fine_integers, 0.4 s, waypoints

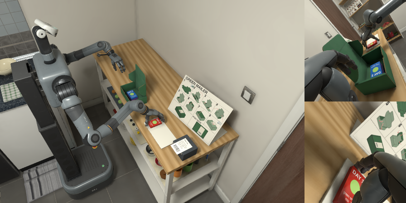R 550 -342 887, 1 -24 -97, 100 -3 2, 96, tips 16 -12 122, 29 105 124, 6 107 125, -18 107 121. L 514 168 1019, 11 -33 -94, -30 89 -35, 83, tips 17 3 124, 28 -96 124, 6 -96 125, -13 -40 66. Base. Camera 48 -1223 2113, 34 62 -71, 87 -48 0
54963,-34250,88735,21191,20589,-2336,9600,1643,-1240,12196,2894,10480,12390,560,10666,12460,-1800,10708,12106,51393,16837,101932,-4884,30027,-5361,8325,1658,338,12367,2813,-9643,12440,560,-9633,12459,-1309,-3997,6626,0,0,0

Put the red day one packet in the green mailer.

54904,-34204,88250,21189,20592,-2317,8911,1643,-140,12396,2846,9904,12482,560,10116,12460,-1750,10158,12107,51389,16838,101929,-4885,30028,-5365,8305,1673,334,12370,2860,-9688,12434,560,-9683,12459,-1315,-3996,6637,-1,0,3
